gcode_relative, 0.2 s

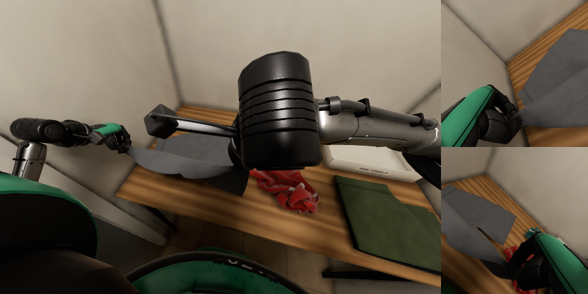R 300 29 317, -8 -1 -100, 99 11 -8, 0, tips 14 48 121, 18 59 125, 4 57 124, -12 54 122, -28 56 109. L 363 434 194, 5 1 -100, -100 -7 -5, 0, tips 18 -47 121, 16 -62 125, 4 -59 124, -12 -55 122, -28 -57 109. Base. Head 14 46. Camera 124 20 586, 63 17 -76, 25 -97 -2

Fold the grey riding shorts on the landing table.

T1 G91 G1 X0.2 Y-0.4 Z14.7 A-0.4 B0.7 C0.0 S0.0
T2 G91 G1 X-1.8 Y-4.7 Z2.7
